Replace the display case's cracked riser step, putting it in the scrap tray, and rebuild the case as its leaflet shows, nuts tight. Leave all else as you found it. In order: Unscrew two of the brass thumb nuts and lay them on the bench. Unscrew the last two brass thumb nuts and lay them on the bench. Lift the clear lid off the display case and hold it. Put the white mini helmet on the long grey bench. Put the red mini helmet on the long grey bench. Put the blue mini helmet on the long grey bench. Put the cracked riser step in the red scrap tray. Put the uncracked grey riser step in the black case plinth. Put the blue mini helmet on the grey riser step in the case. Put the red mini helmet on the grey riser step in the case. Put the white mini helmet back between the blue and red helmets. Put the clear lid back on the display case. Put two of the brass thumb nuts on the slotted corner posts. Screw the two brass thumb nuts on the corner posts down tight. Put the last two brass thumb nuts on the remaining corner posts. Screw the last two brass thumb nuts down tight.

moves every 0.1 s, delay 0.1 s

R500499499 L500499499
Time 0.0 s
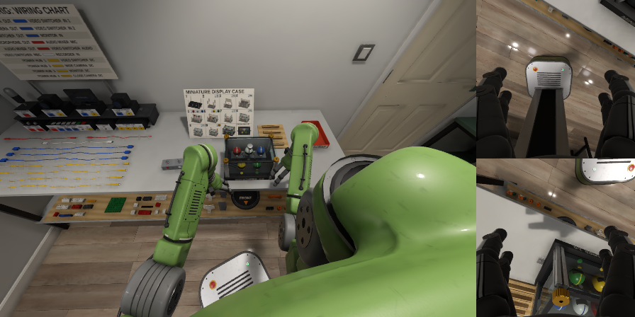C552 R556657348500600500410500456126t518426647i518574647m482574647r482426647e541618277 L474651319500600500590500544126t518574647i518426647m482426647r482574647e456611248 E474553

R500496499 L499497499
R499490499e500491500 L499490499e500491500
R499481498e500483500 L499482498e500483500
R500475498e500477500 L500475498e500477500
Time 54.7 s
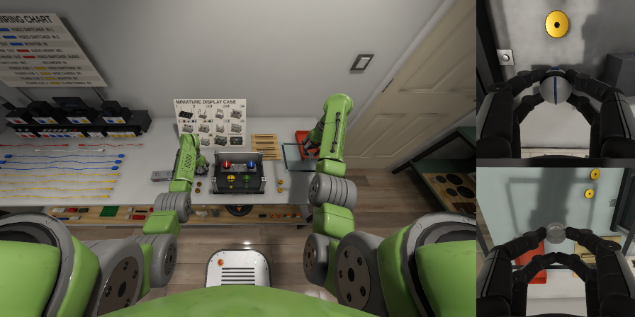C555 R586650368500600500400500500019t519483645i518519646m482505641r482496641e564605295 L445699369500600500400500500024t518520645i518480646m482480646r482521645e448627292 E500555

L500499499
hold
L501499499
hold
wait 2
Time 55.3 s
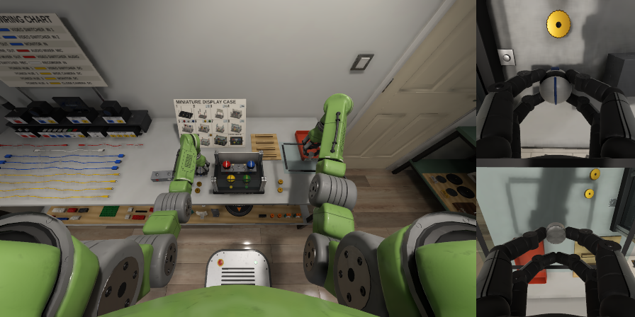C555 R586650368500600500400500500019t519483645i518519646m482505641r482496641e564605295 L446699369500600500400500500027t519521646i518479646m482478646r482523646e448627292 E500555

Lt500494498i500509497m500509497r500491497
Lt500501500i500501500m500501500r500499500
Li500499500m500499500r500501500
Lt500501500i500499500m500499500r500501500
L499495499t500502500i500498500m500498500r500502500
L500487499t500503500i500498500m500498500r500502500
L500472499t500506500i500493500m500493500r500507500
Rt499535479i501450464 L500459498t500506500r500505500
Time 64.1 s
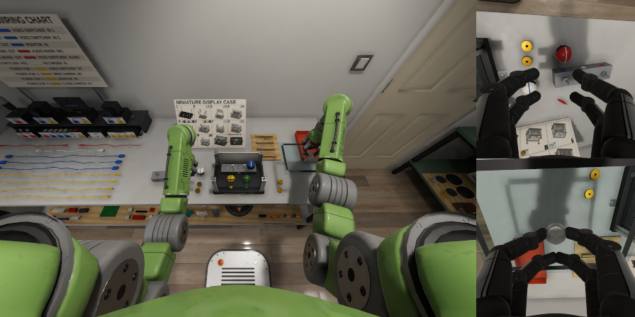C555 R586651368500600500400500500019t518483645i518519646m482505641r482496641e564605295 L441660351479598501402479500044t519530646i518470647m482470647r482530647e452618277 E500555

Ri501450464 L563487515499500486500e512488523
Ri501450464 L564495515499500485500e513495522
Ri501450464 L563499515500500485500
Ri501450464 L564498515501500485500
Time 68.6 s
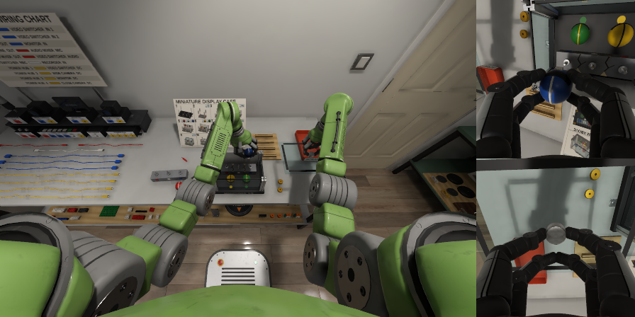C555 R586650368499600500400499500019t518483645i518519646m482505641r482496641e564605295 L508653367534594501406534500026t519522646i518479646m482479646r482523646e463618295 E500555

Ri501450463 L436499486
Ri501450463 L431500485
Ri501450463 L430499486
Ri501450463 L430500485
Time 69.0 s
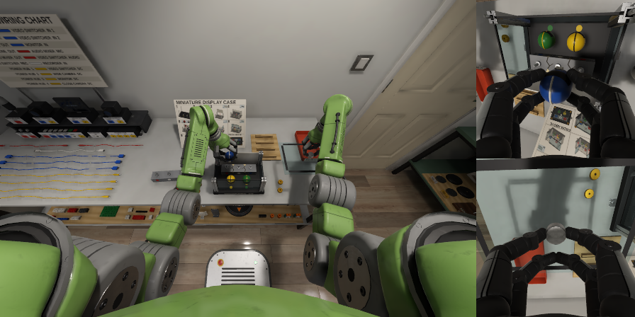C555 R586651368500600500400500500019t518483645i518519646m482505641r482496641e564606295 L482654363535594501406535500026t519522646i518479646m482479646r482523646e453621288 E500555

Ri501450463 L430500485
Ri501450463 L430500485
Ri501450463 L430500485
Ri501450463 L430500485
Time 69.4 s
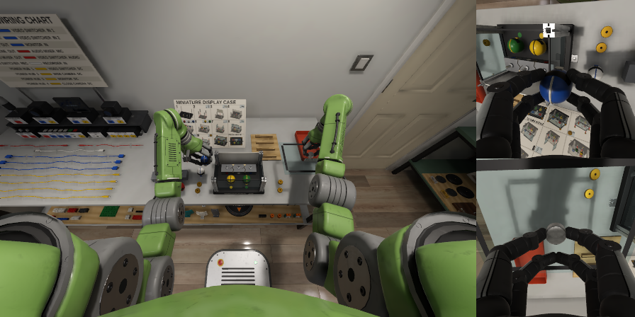C555 R586651368500600500400500500019t518483645i518519646m482505641r482496641e564606295 L454654357535594501406535500026t519522646i518479646m482479646r482523646e443618283 E500555

Ri501450463 L430500485
Ri501450463 L430500485
Ri501450463 L430500485
Ri501450463 L430506485
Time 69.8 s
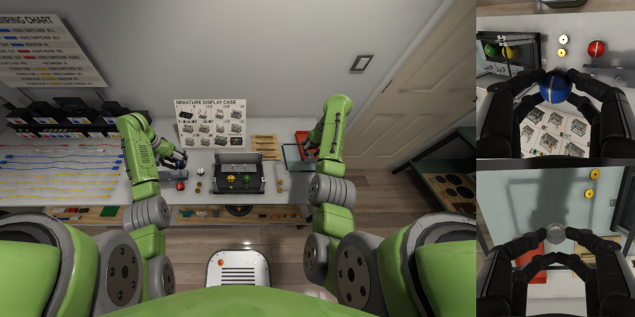C555 R586651368500600500400500500019t518483645i518519646m482505641r482496641e564606295 L426654352535594500406535500026t519522646i518479646m482479646r482523646e433612282 E500555

Ri501450463 L430518485
Ri501450463e500500502 L433534485e469498506
Ri501450463 L436548486
Ri501450463 L446556488
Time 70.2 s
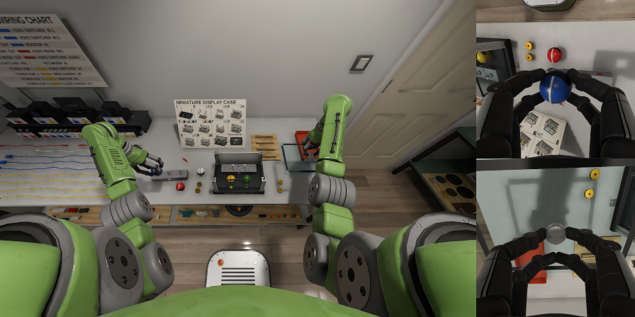C555 R586651368500600500400500500019t518483645i518519646m482505641r482496641e564606296 L398664346535594499406535500026t519522646i518479646m482479646r482523646e420611285 E500555

Ri501450463 L459557490t499488495i501515495m501517494r501481493
Ri501450463 L473553493
Ri501450463 L486546496
Ri501450463 L494538498
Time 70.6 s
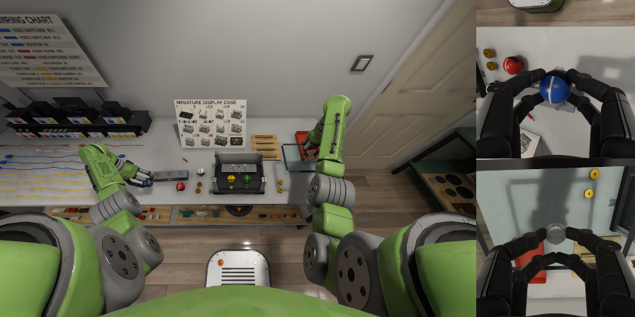C555 R586651368500600500400500500019t518483645i518519646m482505641r482496641e565606295 L383687343536593499407536500026t519521646i518479646m482479646r482522646e412617287 E500555

Ri501450463 L499529498
Ri501450463 L500521499
Ri501450463 L500513499
Ri501450463 L500506499
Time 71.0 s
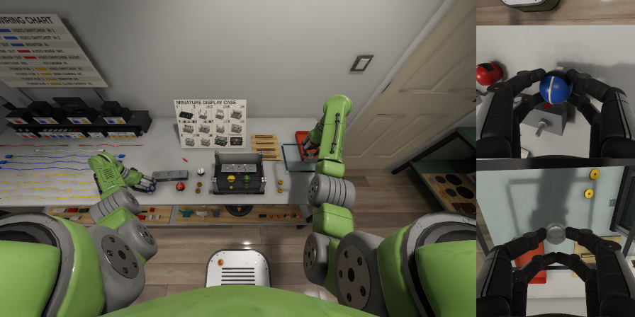C555 R586651368500600500400500500019t518483645i518519646m482505641r482496641e565606295 L382699343535594500406535500026t519521646i518479646m482479646r482522646e410618289 E500555

Ri501450463 L500502499
Ri501450463
Ri501450463
Ri501450463
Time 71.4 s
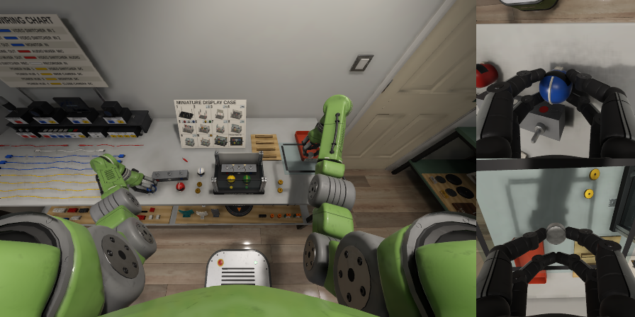C555 R586651368500600500400500500019t518483645i518519646m482505641r482496641e564606296 L381700343534594500406534500026t519521645i518479646m482479646r482522646e410619289 E500555

Ri501450463 Lt500494498i500508498m500509497r500490497
Ri501450463 Lt500501500i500501500m500501500r500499500
Ri501450463 Li500499500m500499500r500501500
Ri501450463 Lt500502500i500499500m500499500r500502500
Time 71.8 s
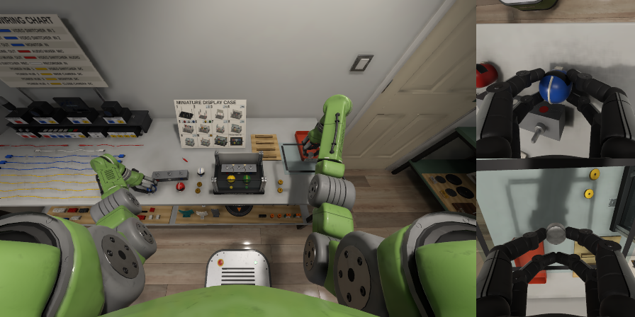C555 R586651368500600500400500500019t518483645i518519646m482505641r482496641e565606296 L381700343534594500406534500030t519523646i518477646m482477646r482524646e411619289 E500555

Ri501450463 L501497498t500502500i500499500m500499500r500502500
Ri501450463 L501491498t500503500i500498500m500498500r500503500
Ri501450463 L501478499t500509500i500491500m500491500r500509500
Ri501450463 L502462499500501500500t500514501i500485500m500485500r500513500
Ri501450463 L508447501502505500500t499517501i500482500m500482500r500517500
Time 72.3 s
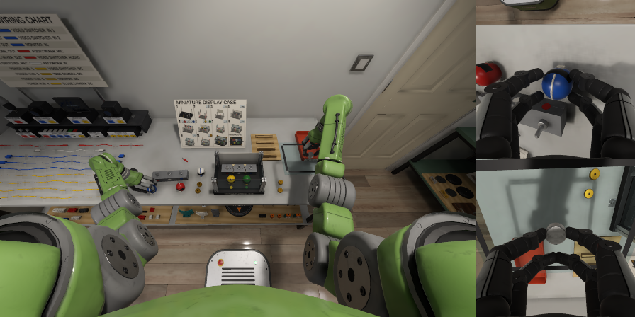C555 R586651368500600500400500500019t518483645i518519646m482505641r482496641e565606295 L382694343534594500406534500042t519530646i518472647m482471647r482530646e412618287 E500555

Ri501450463 L518438503504512501500t499518500i500481500m500481500r500518500
Ri501450463 L532434506507521502500i500486500m500486500r500514500
Ri501450463 L547435509510532503500t500507500
Ri501450463 L561445511512541504500
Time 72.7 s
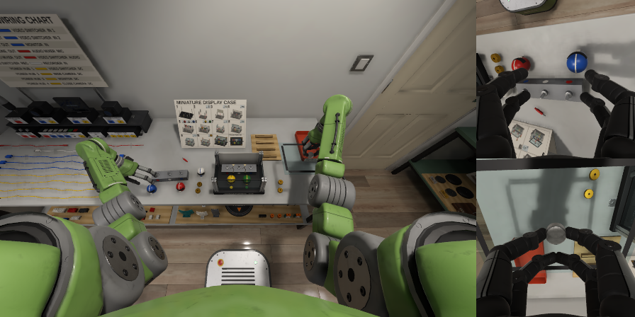C555 R586651368500600500400500500019t518483645i518519646m482505641r482496641e565606296 L391669345531595501407530523082t518549646i518451647m482451647r482549647e422613283 E500555

Ri501450463 L570460513513548504500
Ri501450463 L574477512513552504500i500499500
Ri501450463 L574490511512554505500
Ri501450463 L572497510512555505500
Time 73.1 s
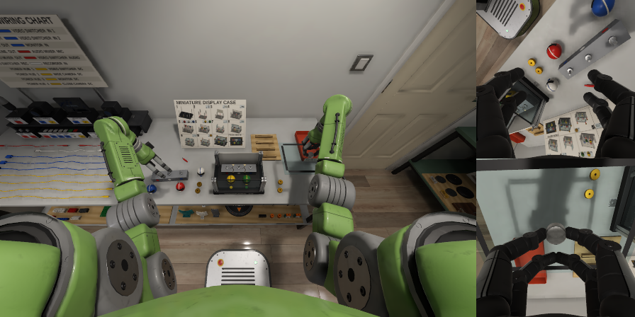C555 R586651368500600500400500500019t518483645i518519646m482505641r482496641e564606296 L418655350524597501443513581085t518551647i518449647m482449647r482551647e436609280 E500555

Ri501450463 L570500510511554505500
Ri501450463 L569500510510554504500
Ri501450463 L567500509508554505500
Ri501450463 L565500509507554505500
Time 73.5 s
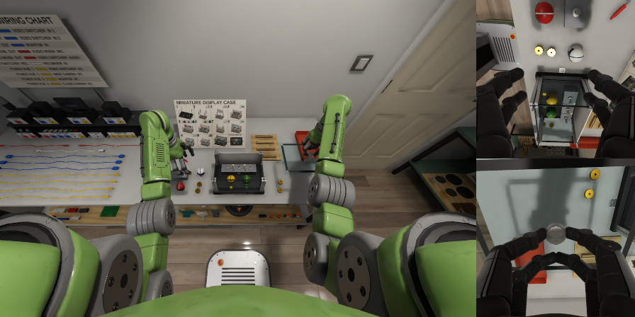C555 R586651368500600500400500500019t518483645i518519646m482505641r482496641e564606296 L447655355515599500517498599086t518551647i518449647m482449647r482551647e448608280 E500555

Ri501450463 L564501510507554505500
Ri501450463 L561501511506553504500
Ri501450463 L559500512504553504500
Ri501450463 L553499512503549504500
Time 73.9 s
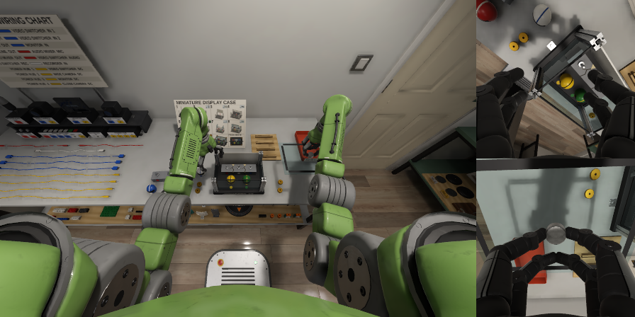C555 R586651368500600500400500500019t518483645i518519646m482505641r482496641e564606296 L473656359507600499581495558086t518551647i518449647m482449647r482551647e458604286 E500555

Ri501450463 L545499511503542504500
Ri501450463 L532504508502531503500
Ri501450463 L520512505501520501500
Ri501450463 L510524502501511500500
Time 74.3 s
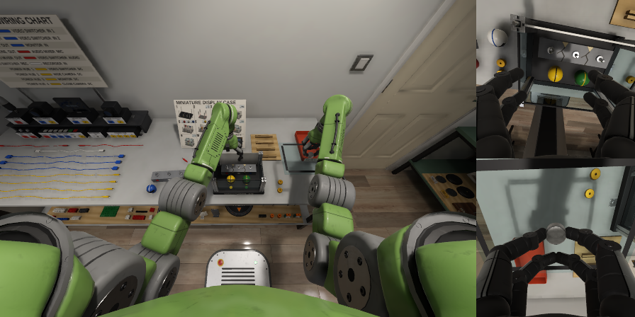C555 R586651368500600500400500500019t518483645i518519646m482505641r482496641e564606295 L490657364500600499600500506086t518551647i518449647m482449647r482551647e465601291 E500555

Ri501450463 L503537501
Ri501450463 L499543499
Ri501450463 L498543499
Ri501450463 L498537499
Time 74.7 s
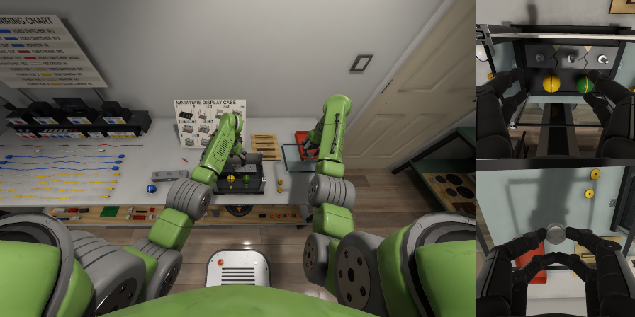C555 R586651368500600500400500500019t518483645i518519646m482505641r482496641e564606295 L492672364499600499600501500086t518551647i518449647m482449647r482551647e466609292 E500555

Ri501450463 L498530499
Ri501450463 L498521499
Ri501450463 L498514499
Ri501450463 L499506499
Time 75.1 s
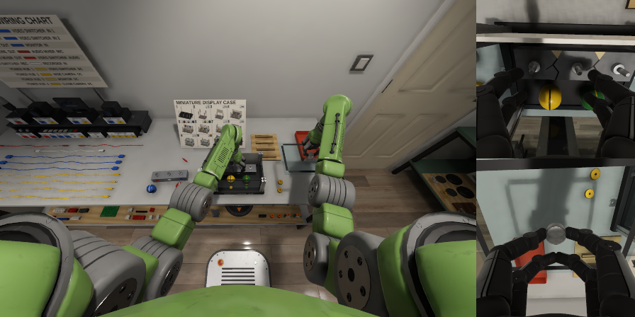C555 R586651368500600500400500500019t518483645i518519646m482505641r482496641e564606295 L492684365500600499600500500086t518551647i518449647m482449647r482551647e466613292 E500555

Ri501450463
Ri501450463
Ri501450463
Ri501450463
Ri501450463
Ri501450463
Ri501450463 L497499498
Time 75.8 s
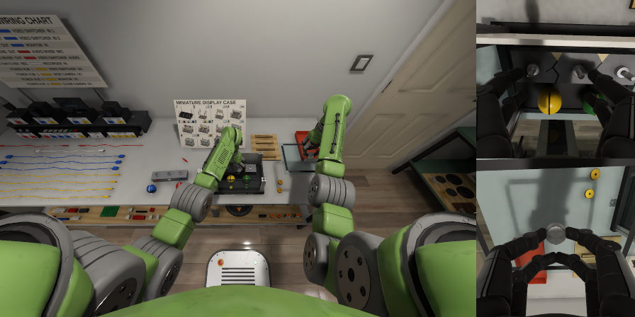C555 R586651368500600500400500500019t518483645i518519646m482505641r482496641e564606295 L492685365500600500600500500086t518551647i518449647m482449647r482551647e466613292 E500555

Ri501450463
Ri501450463
Ri501450463
Ri501450463
Ri501450463 Lt500497500i500503500m500503500r500497500
Ri501450463 L500500500t500491500i500508500m500508500r500491500
Ri501450463 L500500500500501500500t500488500i500512500m500512500r500488500
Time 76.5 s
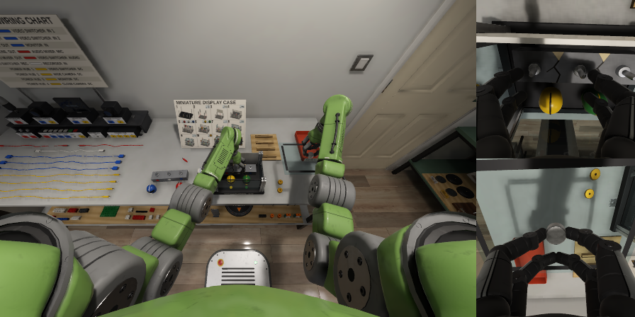C555 R586651368500600500400500500019t518483645i518519646m482505641r482496641e564606295 L492685365500600500600500500083t518549647i518451647m482451647r482549647e466613292 E500555

Ri501450463 Li500512500m500512500r500488500
Ri501450463 Lt500506500i500499500m500512500r500488500
Ri501450463 L499499499i500499500m500512500r500488500
Ri501450463 Lt500501500i500501500m500508500r500492500
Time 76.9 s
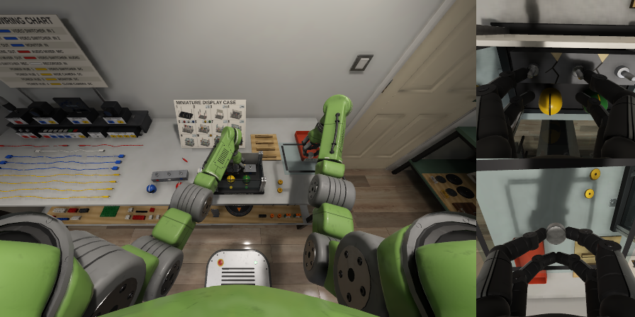C555 R586651368500600500400500500019t518483645i518519646m482505641r482496641e564606295 L492685365500600500600500500074t518546647i518456647m482465647r482535647e466613292 E500555

Ri501450463 Lt500490499i500511499m500506498r500494498
Ri501450463 Lt500481498i500522497m500514496r500486496
Ri501450463 Lt500479496i500529494m500520493r500480493
Ri501450463 L499498499t500480497m500516495r500484495
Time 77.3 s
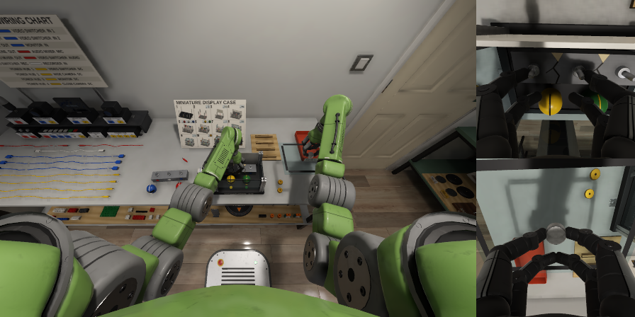C555 R586651368500600500400500500019t518483645i518519646m482505641r482496641e564606295 L492685365500600500600500500069t518543646i518458646m482478644r482522644e466613292 E500555

Ri501450463 L499493499t500477496i500532493m500512496r500488496
Ri501450463 L499485499m500505499r500495499
Ri501450463 L499470499r500498500
L499455499
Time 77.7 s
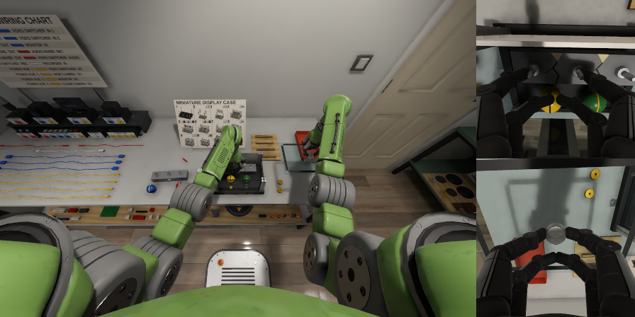C555 R586651368500600500400500500019t518483645i518519646m482505641r482496641e564606295 L492682365500600500600500500068t518542646i518458646m482492640r482508640e466611292 E500555

L499442499
L499435499
L499432498
L499432498
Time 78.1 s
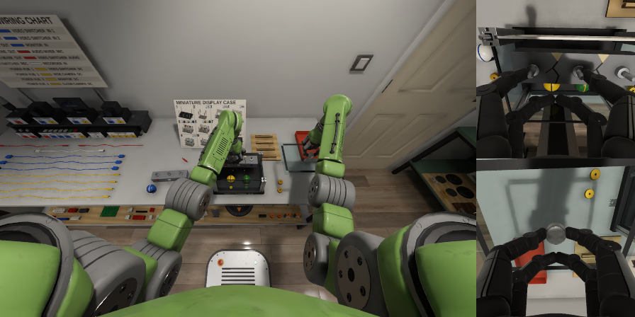C555 R586651368500600500400500500019t518483645i518519646m482505641r482496641e564606295 L492658365500600501600500500068t518542646i518458646m482492640r482508640e466600292 E500555

L498438499499498500500
L496446500499495500500e502474511
L491463501499483500500e499486511
L485479504499469500500e496494510
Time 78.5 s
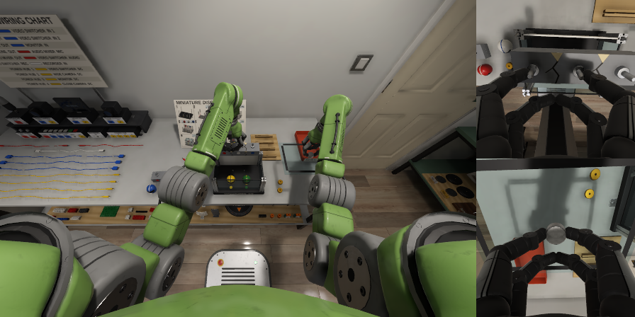C555 R586651368500600500400500500019t518483645i518519646m482505641r482496641e564606295 L491634365500600500600500505068t518542646i518458646m482492640r482508640e466590294 E500555

L479491507499456500500e494498509
Re500495502 L476497511500448500500
L476498515500444500500
L477499518500443500500e493501518
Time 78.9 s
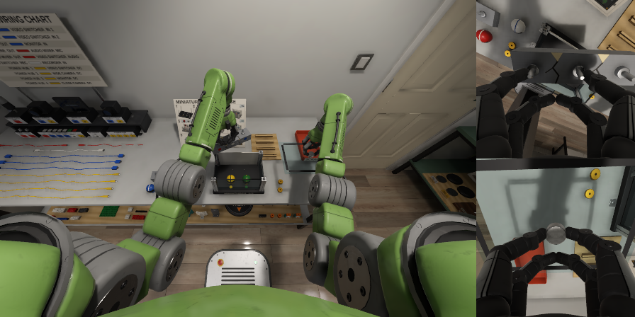C555 R586650368500600500400500500019t518483645i518519646m482505641r482496641e564605295 L483630369500600500576500565068t518542646i518458646m482492640r482508640e464590299 E500555

L478499522501443500500e493496519
Re500498503 L478499525501443500500e493497523
L478498527501445500500
L478498528501448500500
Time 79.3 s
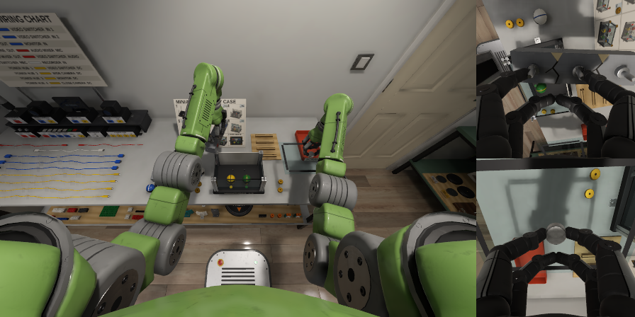C555 R586649368500600500400500500019t518483645i518519646m482505641r482496641e564604295 L475630379501600499504501600068t518542646i518458646m482492640r482508640e460588308 E500555

L482498522501460501500
L486498515501474501500
L493498506501487500500
L497498500
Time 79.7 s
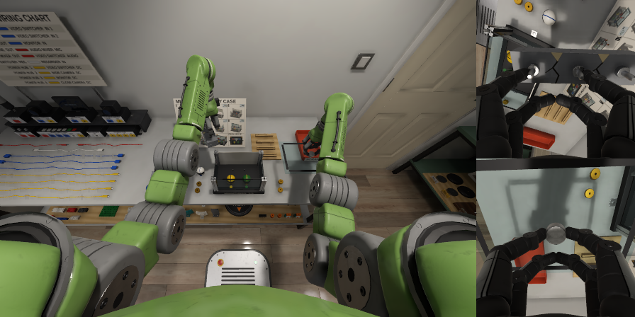C555 R586649367500600500400500500019t518483645i518519646m482505641r482496641e564604294 L468629388500600499455501589068t518542646i518458646m482492640r482508640e459588314 E500555

hold
hold
hold
hold
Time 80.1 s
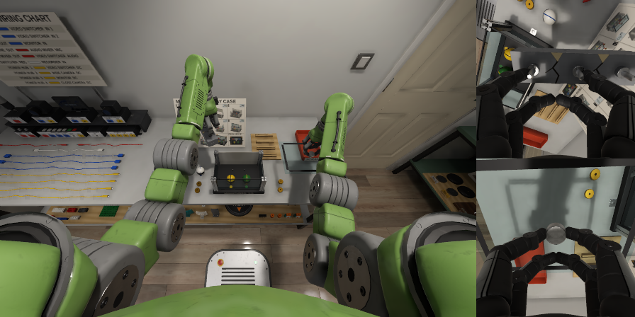C555 R586649368500600500400500500019t518483645i518519646m482505641r482496641e564604295 L468629388500600500453500589068t518542646i518458646m482492640r482508640e459588315 E500555

B501498498
B506491490
B512481479
B519470468
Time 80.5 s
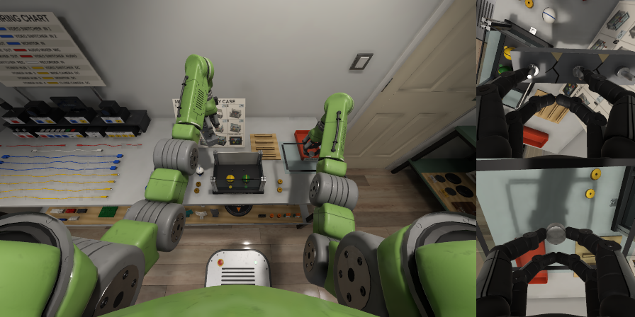C555 R587648368500600501400500500019t518483645i518519646m482505641r482496641e568604296 L469629389501600500454500589068t518542646i518458646m482492640r482508640e463588317 E500555

B524461459
B528453450
B531447444
L501498497501500501500 B534443439
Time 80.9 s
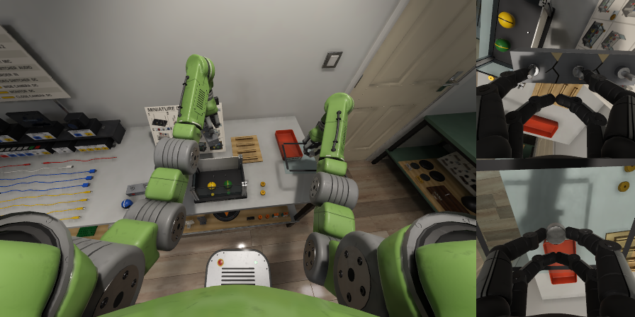C555 R587649368500600500400500500019t518483645i518519646m482505641r482496641e570604295 L469630389501600500454501589068t518542646i518458646m482492640r482508640e465588317 E500555

B535441437
B534441437
B532444440
B530448445
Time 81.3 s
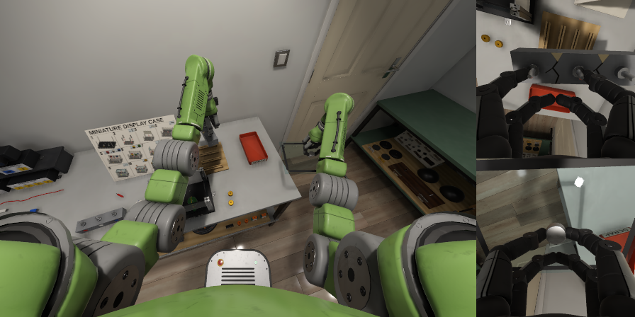C555 R586649367500600500400500500019t518483645i518519646m482505641r482496641e568604294 L468630388500600500454500589068t518542646i518458646m482492640r482508640e463589316 E500555

B527454451
B523462459
B518471468
B512481479
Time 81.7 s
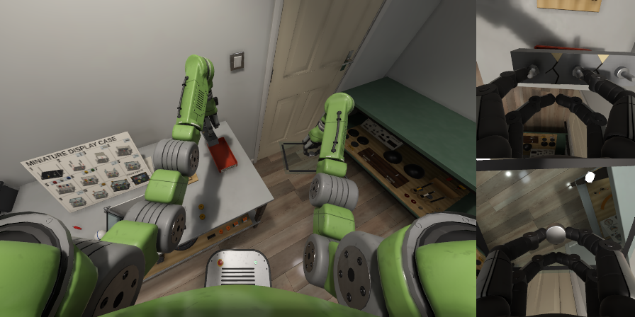C555 R585650367499600500400499500019t518483645i518519646m482505641r482496641e564604293 L467629388499600500454500589068t518542646i518458646m482492640r482508640e458589314 E500555

B505492491
hold
hold
L495507498500500498500 B500500500
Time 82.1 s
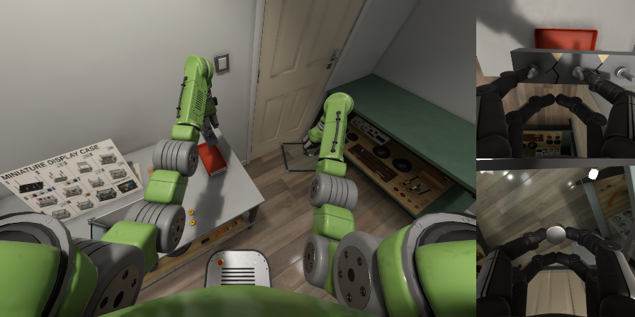C555 R585649367500600500400500500019t518483645i518519646m482505641r482496641e563604294 L467629388500600500454500589068t518542646i518458646m482492640r482508640e457589313 E500555

L497519501500500497500
L500538502
L501552500
L499562498
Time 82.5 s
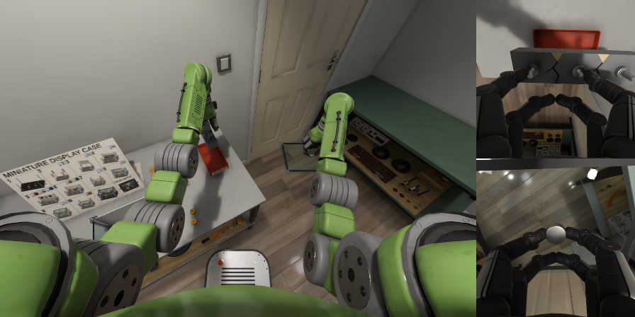C555 R586649368500600500400500500019t518483645i518519646m482505641r482496641e564604295 L467641389503600500454501589068t518542646i518458646m482492640r482508640e457598314 E500555

L497565497
L497563496
L498559497
L499551498
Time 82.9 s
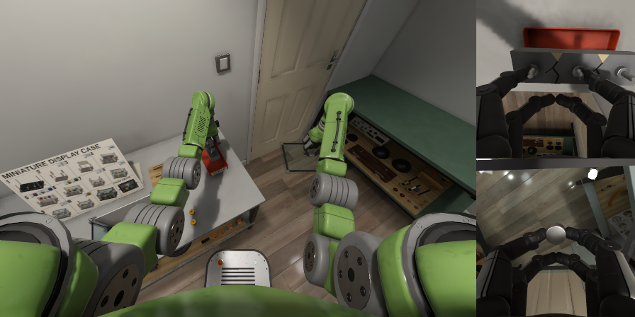C555 R586649367500600500400500500019t518483645i518519646m482505641r482496641e564604295 L467667389503600499454502589068t518542646i518458646m482492640r482508640e457610312 E500555

L500543499
L500533499
L499524499
L499515498
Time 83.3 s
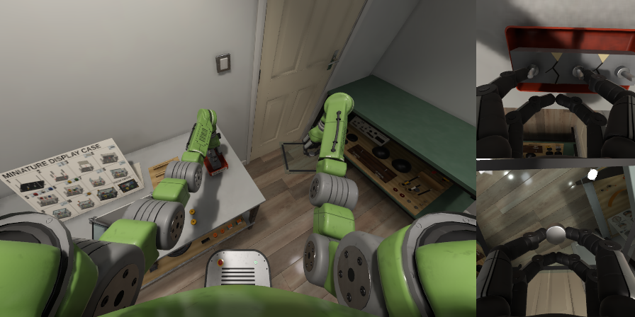C555 R586649367500600500400500500019t518483645i518519646m482505641r482496641e564604295 L467685389503600499454502589068t518542646i518458646m482492640r482508640e457612312 E500555

L498508498
L499502498
hold
L499499498501500500500
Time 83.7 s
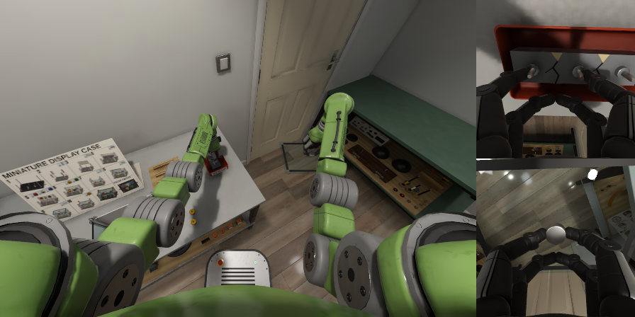C555 R586649367500600500400500500019t518483645i518519646m482505641r482496641e564604295 L467688389503600500454501589068t518542646i518458646m482492640r482508640e457613312 E500555

hold
hold
L499499498t500484498i500524496
L499499498500499500500t500494500i500508500
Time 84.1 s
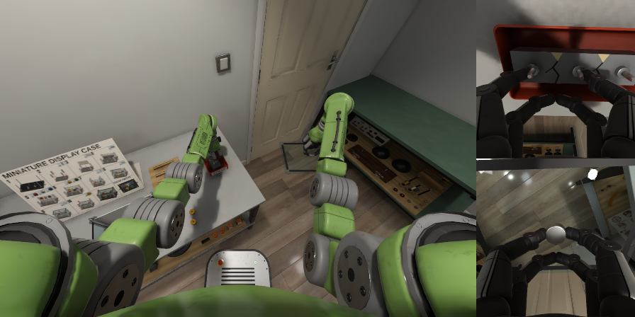C555 R586649368500600500400500500019t518483645i518519646m482505641r482496641e564604295 L467688389503600501454501589068t518542646i518458646m482492640r482508640e457613312 E500555

L499499498500500500500t500501500i500499500m500499500r500501500
Lt500501500i500499500m500498500r500502500
Lt500502500i500499500m500497500r500503500
L500498498t500502500i500498500
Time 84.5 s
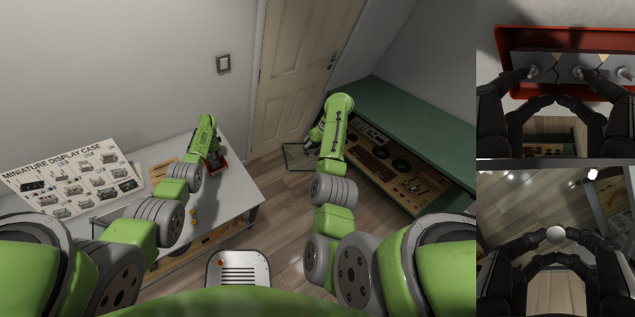C555 R586649368500600500400500500019t518483645i518519646m482505641r482496641e564604295 L467688389503600501454501589073t518544646i518456647m482491640r482510640e457613312 E500555

L500494498t500505500i500495500m500491502r500509502
L499488498t500510500i500490500m500476505r500524505
L498477497t500511500i500488500m500466506r500534506
L496465496500503500500t500507500i500493500m500470504r500530504
